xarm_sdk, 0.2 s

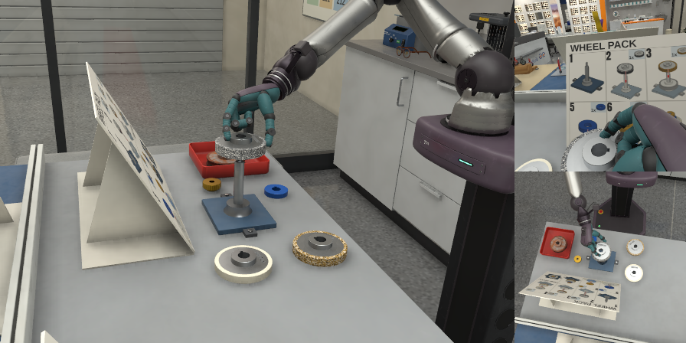R 557 -89 171, 29 66 -70, 96 -25 16, 45, tips 14 5 124, 14 86 125, 6 45 63, -10 43 56, -22 42 51. Base. Camera 935 792 504, -38 -84 -39, -92 40 5
arm.set_servo_cartesian([556.9, -89.5, 170.9, 167.4, -44.4, 84.1])
arm.set_gripper_position(403)
arm.move_thumb(13.9, 4.7, 124.4)
arm.move_index(14.1, 85.7, 125.4)
arm.move_middle(6.3, 44.7, 63.0)
arm.move_ring(-9.8, 43.1, 56.0)
arm.move_little(-21.9, 42.2, 50.7)
base.move(0.0, 0.0, 0.0)

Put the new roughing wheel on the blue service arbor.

arm.set_servo_cartesian([557.4, -90.0, 164.9, 167.6, -44.4, 85.1])
arm.set_gripper_position(267)
arm.move_thumb(16.4, 35.5, 120.5)
arm.move_index(17.3, 56.2, 121.3)
arm.move_middle(6.3, 44.7, 62.9)
arm.move_ring(-9.9, 43.3, 56.0)
arm.move_little(-21.5, 42.2, 50.6)
base.move(0.1, 0.0, 0.0)
